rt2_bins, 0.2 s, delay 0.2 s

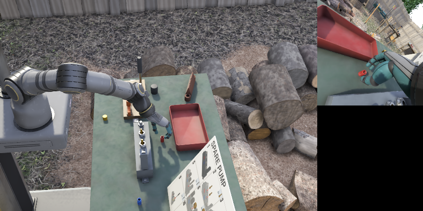R 533 -15 45, -1 1 -100, 87 -49 -1, 29, tips 13 18 104, 20 60 105, 6 61 106. Base. Camera 453 -1074 1194, 5 73 -68, 100 -8 -1

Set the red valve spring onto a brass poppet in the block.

0 129 128 121 128 128 128 209 128 130 128 128 125 128 128 125 127 128 128 128
